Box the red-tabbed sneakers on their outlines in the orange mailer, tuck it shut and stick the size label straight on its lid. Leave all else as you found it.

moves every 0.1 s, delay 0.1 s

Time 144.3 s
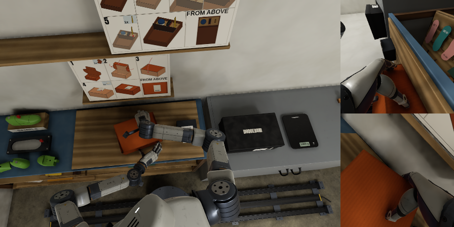C568 R464777344499600497463503593096t516491622i521607624m504607625r487607622l472605602e556736311 L475799314478554582403500474096t516512623i521394624m504394625r488393621l472397603e393739239

R500517503492500496500i500495501m501497501l500499501
R500512502495501498500i500495501
Rt499501500i500495501m500497500
Ri499493502 Lr498501500
Ri499493502
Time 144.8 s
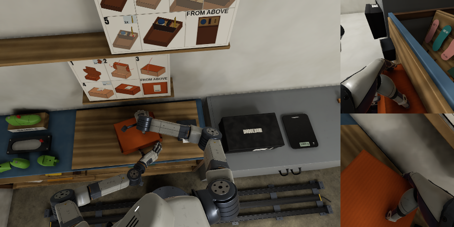C568 R463780345502599487464513592096t516491622i521604624m504605625r487607622l472605602e553735312 L475799314478554582403500474096t516513623i521394624m504394625r488392622l472397603e393739239

R502506498502500500500i499492502 Lt499499500
Ri500491502 Lr498502501
Ri500490503m500501500l499498501
Ri500489503
Rm500502500l500498501 Lt499500499
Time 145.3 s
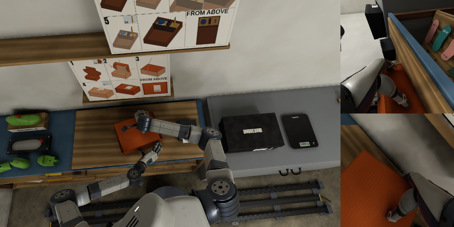C568 R463780345502599487464513592096t516491622i521601626m504605625r487607622l471603603e553735312 L475799314478554582403500475096t515512623i521394624m504394625r488392622l472397603e393739239

Lt499502499
Rt499502501l501500500 Lt499503498
Lt499504498r498502500
Rl500501500 Lt499502499
Lt499501499
Rl500501500 Lt499500500r497503501
hold
Ri499493501
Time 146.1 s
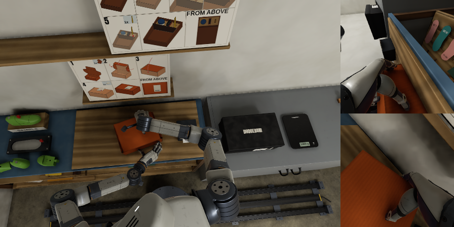C568 R463780345502599487464513592096t515490622i521599626m504606626r487607622l472604602e553735312 L475800314479554582403500475096t514515621i521394624m504394625r488392621l472397603e393739239

hold
Lr497504501
Ri499492502
Lt500501500r498504502
hold
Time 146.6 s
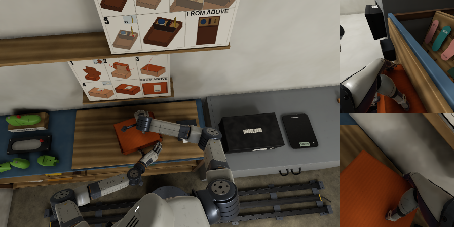C568 R463780345502599487464513592096t515490623i521599626m504606626r487607622l472604602e553735312 L475800314479554582403500475096t514516621i521394624m504394625r487393621l472397603e393739239

Ri499493501
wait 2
Rt500502500
Ri499492502 Lt500499500r497504501
hold
Ri500492502
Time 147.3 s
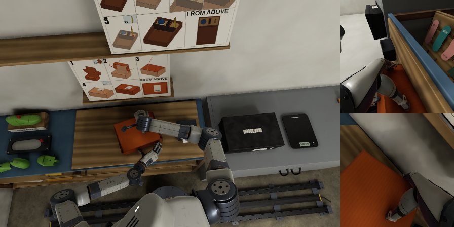C568 R463780345502599487464513592096t515490622i520599626m504606626r487607622l472604602e553735312 L475799314479554582403500475096t515516621i521394624m504394625r488393622l472397603e393739239

Lt500498501
Lt500497502
Ri499493502 Lr497504500
Lt501497502
hold
Ri500492502 Lt500496501r498504501
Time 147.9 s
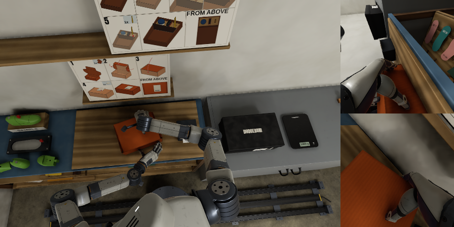C568 R463780345502599487464513592096t515489622i521601626m504606626r487607622l472604602e553735312 L475799314478554582403500475096t516514622i521394624m504394625r487393621l472397603e393739239

Ri500493501
Lt499496501r498504502
Ri500494501
Ri500496501
Ri500497500 Lt498498500
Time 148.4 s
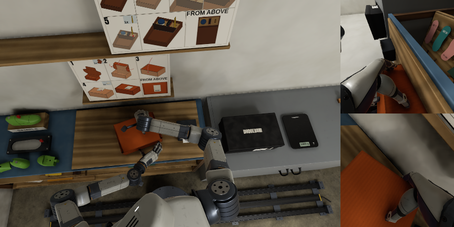C568 R463780345502599487464513592096t515488622i521601626m504606626r487607622l472604602e553735312 L475799314479554582403500475096t516512623i521394624m504394625r487393621l472397603e393739239

Ri499498500 Lt498499499
Ri499499500 Lt498501499
Ri499500500 Lt498503498
Lt498505498
R500504503499500499500i500499500
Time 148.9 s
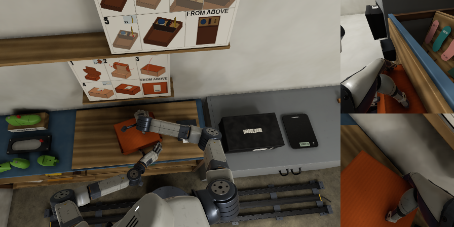C568 R463780345502599487464513592096t515489622i521605625m504606626r487607622l472604602e553735312 L475799314479554582403500475096t515513621i521394624m504394625r487393622l472397603e393739239

R496499513496500498500i500498501
R495496516498500499500
R497493510504500501500i499500500 Lt500499501r499503501
R500493501508500503500i500504499 Lt501497502
R502493497511500504500 Lt501497502r501500500
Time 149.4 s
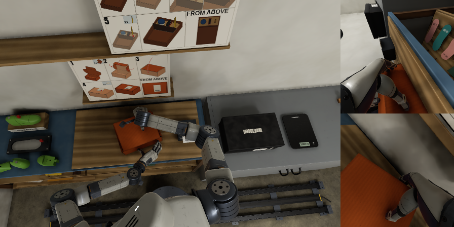C568 R461778349503599488464512592096t515492622i521602625m504606626r487607622l472604602e551734313 L475799315478554582403500474096t514515621i521394624m504394625r486396622l472397603e393739239

R502494496513501505500t500497501i501503499e514503497 Lr501499500
R502493495516501506500 Lr501498499
R502492495518500506500t500497500i500502499 Lr501498499
R502492493518500507500 Lr501498499
R502493492518500507500 Lt501499501
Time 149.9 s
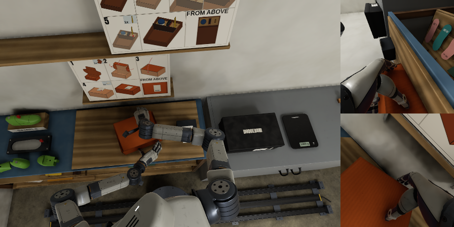C568 R462774347490598519465478591096t515488623i521602625m504606625r487607622l472604602e558737310 L475799315478554581404500474096t515513622i521394624m504394625r487394622l472397603e393739239

R503494490517501507500
R504496489516501506500
R505498486514500505500
R506503485508500503500
R506507486500500500500e506503495
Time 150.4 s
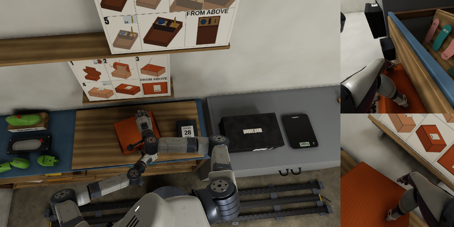C568 R465772342482590540469456584096t515488623i521602626m504606625r487607622l472604602e565742303 L475799315478554581404500474096t515512623i521394624m504394625r488393621l472397603e393739239

R504510490492500497500e501498502
R502510496486500495500
R499511501483500493500
R498512505482499493500
R497512507482499493500
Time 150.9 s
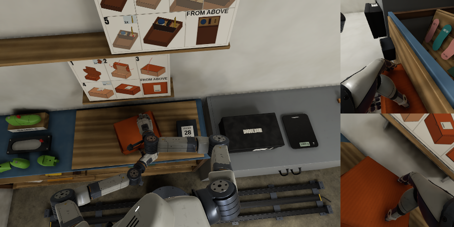C568 R465778340492598516465482592096t515488623i521602626m504608625r487607622l472604602e562740306 L475799315478554581404500474096t515512623i521394624m504394625r488393621l472397603e393739239

R498512508481500493500m500498500
R498511507483500494500m500497500
R498509506484500494500
R498504503489499496500m499498501e491493508
R499497501
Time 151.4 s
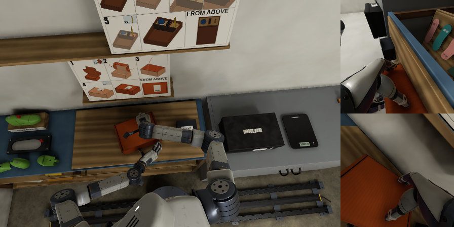C568 R464782342502600491464509593096t515488623i521602626m504606625r487607622l472604602e556737310 L475799315478554581404500474096t515512623i521394624m504394625r488393621l472397603e393739239

R501491500m500498501
R500484500m501500500
R500485501
hold
Rm500501500
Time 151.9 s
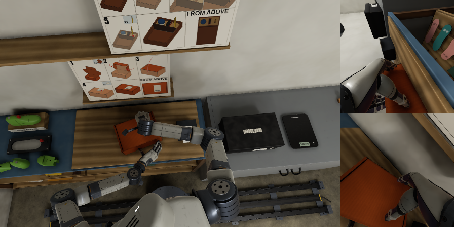C568 R464777342502600491463509593096t515488623i521602626m504606626r487607622l472604602e555735312 L475799315478554581403500474096t515512623i521394624m504394625r488393621l472397603e393739239

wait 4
R500500499
hold
hold
R501500500
hold
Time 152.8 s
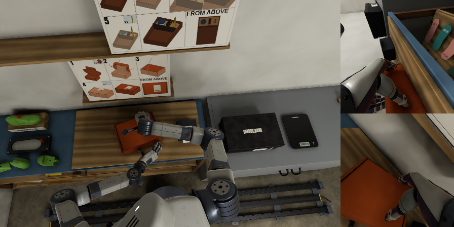C568 R465777342502600491463509593096t515488623i521602625m504606626r487607622l472604602e556735312 L475799315478554581404500474096t515512623i521394624m504394625r488393621l472397603e393739239

hold
hold
hold
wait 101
Rt500516502i500490501m500489500r500489500l500492504 Lt500494501i500505501m500505500r500505500l500504502
Rt500517502i500488501m500488500r500488500l500491505
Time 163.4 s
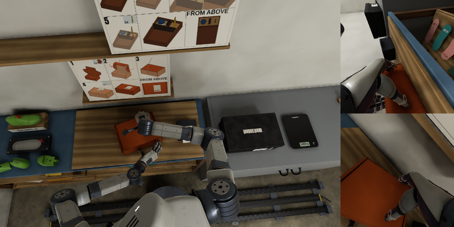C568 R465777342502600491463509593088t515496625i521598626m504600626r487600622l472600604e556735312 L475799315478554581404500474096t516510624i521398625m504397625r488396621l472400605e393739239

Rt500515501i500488500m500489500r500489500 Lt499493501i500507501m500505500r500505500l500505502
Rt500510499i500491499m500489499r500488500l500494503 Li500505500m500505500r500505500l500505502
Rt500510500i500490500m500489500r500488500l500490503 Li500505500m500505500r500505500l500505502
Rt500512500i500489500m500488500r500488500l500489502 Li500504500m500505500r500505500l500506502
Rt500512500i500488500m500488500r500488500l500487501 Lt500499500i500505500m500505500r500505500l499505501
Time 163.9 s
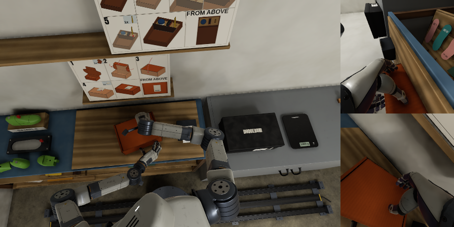C568 R465777342502600491463509593051t515515625i521580626m504582625r487582622l472585609e556735312 L475799315478554581404500474084t515504625i521406626m504404625r488404621l473413610e393739239

Rt500509500i500489500m500488500r500488500l500489500 Li500505500m500505500r500505500l499503500
Rt499500500i500499500m500495500r500494500 Lt500498499i500504500m500505500r500505500l499499499
Rt500507498i500495499m500498499r500495500l500493500 Lt500496500i500504500m500505500r500505500l499497498
Rt500502500i500496500m500496500r500497500l500497500 Lt500494500i500504500m500505500r500505500l499497498
Rt500503500l500497500 Lt499494500i500504500m500505500r500505500l499497498
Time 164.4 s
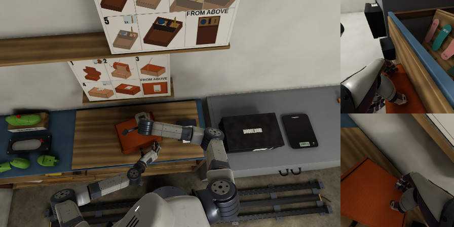C568 R465777342502600491463509593034t515524624i521571625m504573625r487571622l472573609e556735312 L475799315478554581404500474074t516501624i521412625m504411625r488411621l473417611e393739239

Rt500501500m500496500 Lt499494500i500505500m500505500r500505500l499492498
Rt501514497i500493498m500497499 Lt499494500i500505500m500505500r500505500
Rt500501500i500499500m500499500 Lt500494500i500505500m500505500r500505500
Ri500501500 Lt500494500i500505500m500505500r500505500
Lt500495500i500505500m500505500r500505500
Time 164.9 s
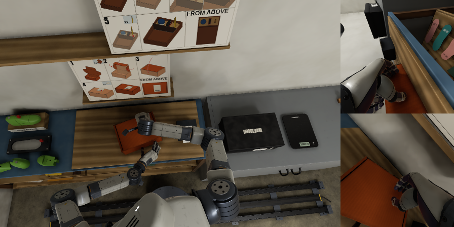C568 R465777342502600491463509593026t515527624i521568625m504569625r487570622l472572609e556735312 L475799315478554581403500474057t515492624i521420625m504419625r488418621l472410609e393739239

Lt500495500i500505500m500505500r500505500
Lt500495500i500505500m500505500r499505500
Lt500495500i500505500m500505500r499505500
Lt500495500i500505500m500505500r500505500
Lt500496500i500505500m500505500r500505500
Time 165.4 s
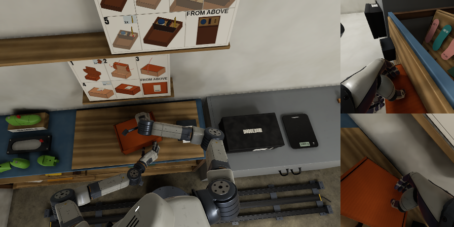C568 R465777342502600491463509593029t515525624i521569625m504569625r487570622l472572609e556735312 L475799315478554582403500474042t515485624i521428626m504427625r487424621l472410609e393739239

Lt500496500i500506500m500505500r500505500
Lt500496500i500506500m500505500r500505500
Lt500496500i500506500m500505500r500505500
Lt500496500i500506500m500505500r500505500
Lt499496500i500506500m500505500r500505500
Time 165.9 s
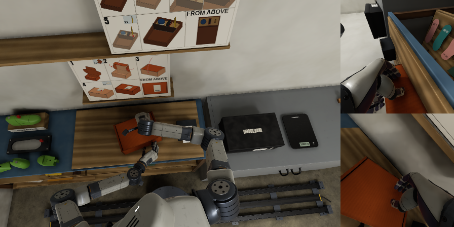C568 R465777342502600491463509593029t515525624i521569625m504569625r487570622l472572609e556735312 L475799315478554582403500474027t516478624i521438626m504436625r488431622l472410609e393739239

Lt499496500i500506500m500505500r500505500
Lt500496500i500506500m500505500r500505500
Lt500496500i500506500m500505500r500505500
Lt500495500i500506500m500505500r500505500
Lt500495500i500506500m500505500r500505500
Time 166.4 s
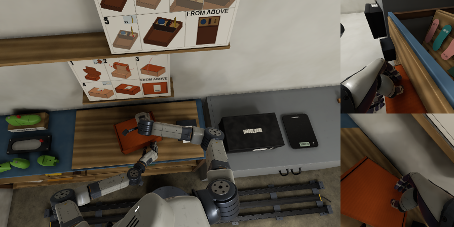C568 R465777342502600491463509593029t515525624i521569625m504569625r487570622l472572609e556735312 L475799315478554582403500474014t515473624i521446626m504443625r488437622l472410609e393739239

Lt500495500m500505500r500506500
Lt500496500m500505500r500506500
Lt500496500m500504500r500506500
Lt500496500r499506500
Lt500495500r499506499
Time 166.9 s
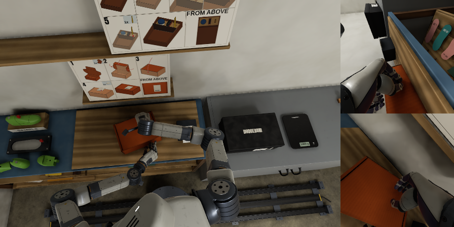C568 R465777342502600491463509593029t515525624i521569625m504569625r487570622l472572609e556735312 L475799315478554581403500474000t515465624i521452625m504450625r487446622l472410609e393739239

Lt500495500r500504499
R499497502502499502500 L500498499500497498500t500495500
R499492505508497506500 L502493495499492494500t500495500
R500485507515494511500 L503487491497486489500t500494500e503508489
R500478506521490515500 L502481489496481485500t500493498i500502499m500501499e504510485
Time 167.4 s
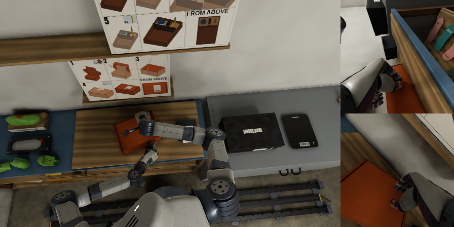C568 R464774344494600501459496591029t515525624i521569625m504569625r487570622l472572609e560736311 L475797313474557578407507463000t515461625i521450625m504450625r488449621l472410609e394741236

R501474502524487517500 L498479489495478482500t500496498i500501499e505512481
R501472496526483517500 L493479491495476481500e505513480
R502474489526481516500 L488480495495475481500e505511482
R503476483525479514500 L484481497495476481500t501494498i500500499e504508484
R505479477524477511500 L481482499496476481500e503506484
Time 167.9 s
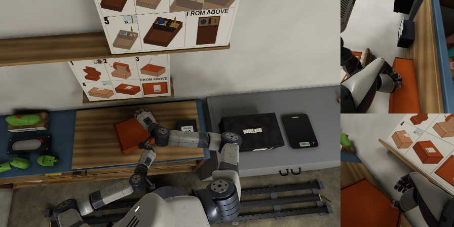C568 R464758341457582538442443559029t515525624i521569625m504569625r487570622l472572609e580735304 L469786308467575557441531426000t514461625i521452625m504451624r488449621l472410609e396746227

R507483471524475508500 L478482500496476481500e502505486
R509488467524473506500 L476483501495476481500
R512493465523472503500 L474484501495476481500
R515498463521472499500 L473485500495476481500t501495498
R518503462521471496500 L472486500495476481500
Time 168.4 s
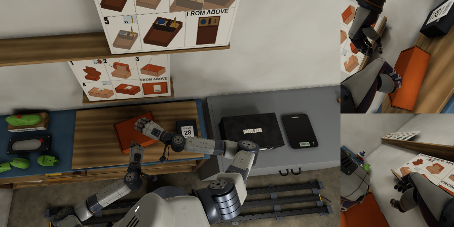C568 R468753326435564541432427506029t515525624i521569625m504569625r487570622l472572609e598733294 L458779308475589539485536408000t514461624i521452625m504451624r488449621l472410609e396748220

R520508462520471493500 L472487499495476482500i500499500e500501492
R524512463519471490500 L473489497495477483500e500501494
R526515466518472487500 L478491497496480486500i501499500e501502494
R528518470518473484500 L485494497497485489500t501495499e502502495
R531520473517474482500 L491496498498491493500
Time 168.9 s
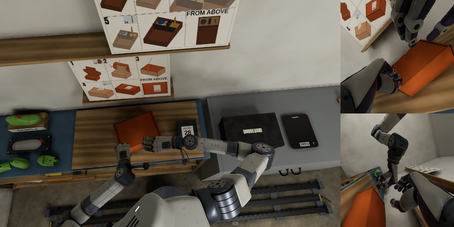C568 R481759307429565528432449448029t515525624i521569625m504569625r487570622l472572609e609722293 L446774306490596526529528408000t514461624i521452625m504451624r488449621l472410609e396749216

R533522477516475480500e510468514 L496498499
R536524480516477478500
R537526485517479477500
R538526490517480476500 L500500500t500496498
R539526495518481474500
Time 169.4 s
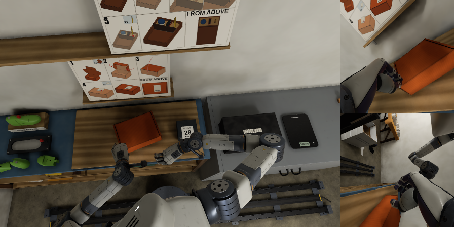C568 R500772297447581525449494414029t515525624i521569625m504569625r487570622l472572609e612708298 L446773305491597525533526409000t514461624i521452625m504451624r488449621l472410609e396749216

R539525501519483474500 Li500498500
R540524506520485473500
R540523511521487473500
R538521516522488474500
R536518520523489476500
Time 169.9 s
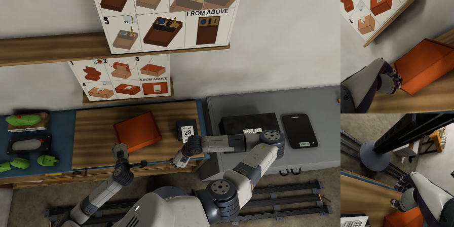C568 R521784302477585547482543412029t515525624i521569625m504569625r487570622l472572609e611707301 L445773305491597525533526409000t514461624i521452625m504451624r488449621l472410609e396749216

R534515524523491478500
R528511524520493482500
R520508519515495487500e495504503
R511504512510497493500e497502502
R504502505505499497500e498501502
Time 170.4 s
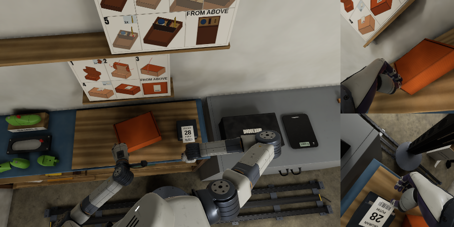C568 R535789313491571570507570429029t515525624i521569625m504569625r487570622l472572609e609710301 L446773305491597525533526409000t514461624i521452625m504451624r488449621l472410609e396749216

hold
R499500500
hold
R500500504
R500501510
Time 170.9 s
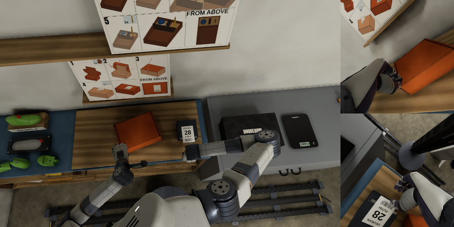C568 R535789314492570571508571430029t515525624i521569625m504569625r487570622l472572609e609710302 L445773305491597525533526409000t514461624i521452625m504451624r488449621l472410609e396749216

R499502516
R498502518
R498502517
R499501515
R500501511
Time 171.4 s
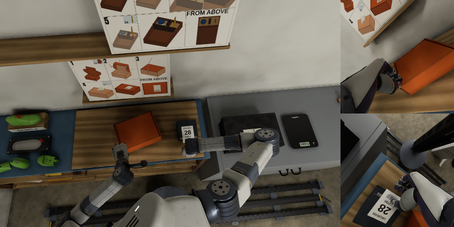C568 R534790322492570571508571430029t515525624i521569625m504569625r487570622l472572609e608709303 L445773305491597525533526409000t514461624i521452625m504451624r488449621l472410609e396749216

hold
R500500501
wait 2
Rt500504500i500496500m500495500r500494500l500495500
hold
Rt500504500i500496500m499495500r500494500l500495500
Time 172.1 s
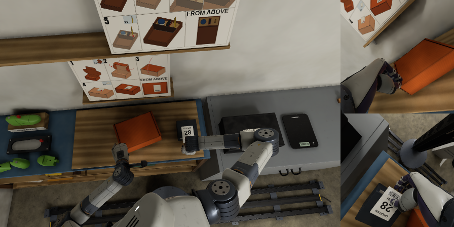C568 R534790323492570571508571430026t515526624i521567625m505567625r487567622l472570609e607709303 L445773305491597525533526409000t514461624i521452625m504451624r488449621l472410609e396749216

Rt500504500i500495500m499495500r500494500l500495500
Rt500504500m500495500r500494500l500495500
Ri500495500m500495500r500494500l500494500
Rt500504500i500495500m500495500r500494500l500494500
Rt500504500i500495500m500495500r500494500l500494500
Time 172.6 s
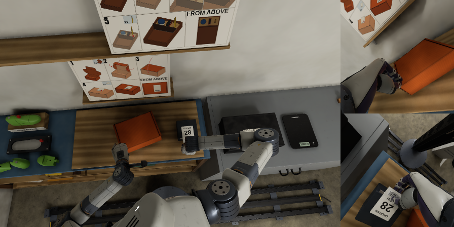C568 R534790323492570571508571430011t515533624i521560625m504558625r487557622l472560609e607709303 L445773305491597525533526409000t514461624i521452625m504451624r488449621l472410609e396749216

Rt500504500i500495500m500495500r500494500l500494500
Rt500504500i500495500m500495500l500494500
Rt500504500i500495500m500495500
Rt500505500i500495500
Rt500504499i500498499m500499499r500497500l500497500
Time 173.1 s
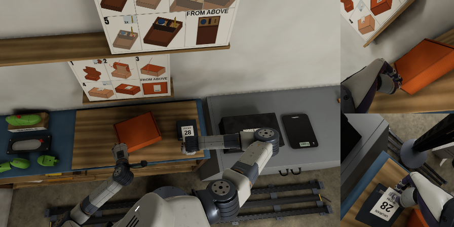C568 R534790323492570571508571430001t515537625i521553626m504552626r487551622l472553610e607709303 L445773305491597525533526409000t514461624i521452625m504451624r488449621l472410609e396749216

Rt501509496i500496497m500498498
Rt501515494i499493496m501497498
Rt501514495i500495498
Ri500495498m500496498r500499499l500499500
Ri500494498m500496498
